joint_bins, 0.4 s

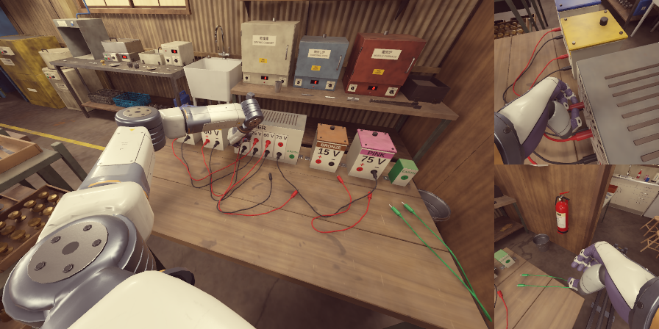R joints 113 66 -88 126 -115 95 -58, 524 -289 303, 42 28 -86, 55 -84 0, 22, tips 15 29 124, 21 65 126, 4 65 125, -12 66 122, -28 68 109. L joints 86 58 -93 82 -123 87 -25, 635 485 88, 53 -3 -85, 41 -87 29, 0, tips 13 -36 105, 18 -57 108, 6 -45 62, -11 -43 56, -22 -42 51. Torso joints 665. Base. Head 39 41. Camera 115 52 545, 59 47 -66, 62 -78 0

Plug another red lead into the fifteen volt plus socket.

128 128 128 128 128 128 128 57 128 128 128 128 128 128 128 128 128 128 128 128 128 128 128 129 131 128 133 128 130 129 19 123 148 138 125 108 138 128 128 128 128 128 128 128 128 128 128 128 128 128 128 128
